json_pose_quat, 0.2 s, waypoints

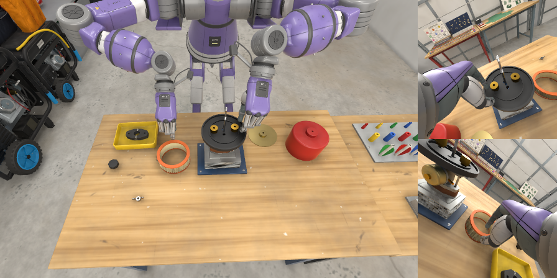R 509 -163 79, 17 0 -99, 99 0 17, 12, tips 15 28 125, 15 66 125, 7 44 74, -10 41 66. L 559 54 180, 1 -21 -98, -100 -1 0, 13, tips 15 -27 124, 15 -66 125, 7 -44 70, -10 -41 64. Base. Camera 939 -57 631, -59 2 -81, 3 100 1
{"right": {"position": [0.509, -0.163, 0.079], "rotation": [0.059, 0.703, 0.706, 0.061], "gripper": 0.012, "thumb": [0.015, 0.028, 0.125], "index": [0.015, 0.066, 0.125], "middle": [0.007, 0.044, 0.074], "ring": [-0.010, 0.041, 0.066]}, "left": {"position": [0.559, 0.054, 0.180], "rotation": [0.072, 0.706, -0.700, 0.076], "gripper": 0.013, "thumb": [0.015, -0.027, 0.124], "index": [0.015, -0.066, 0.125], "middle": [0.007, -0.044, 0.070], "ring": [-0.010, -0.041, 0.064]}, "base": [0.000, 0.000, 0.000]}

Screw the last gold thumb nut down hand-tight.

{"right": {"index": [0.015, 0.066, 0.126]}, "left": {"position": [0.556, 0.035, 0.179], "rotation": [0.072, 0.706, -0.701, 0.075], "middle": [0.006, -0.044, 0.072], "ring": [-0.010, -0.040, 0.066]}}
